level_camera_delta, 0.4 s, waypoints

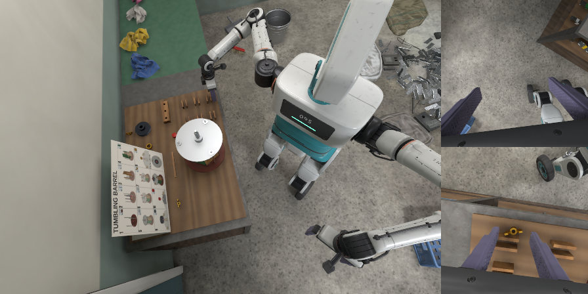R -148 1097 812, 1 100 0, 21 0 -98, 59. L 290 923 2, 0 100 0, -76 0 65, 128. Base. Camera 1163, -9 91 40, 100 10 0

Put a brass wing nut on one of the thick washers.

R499536502500500501500 L500500500 B500500500
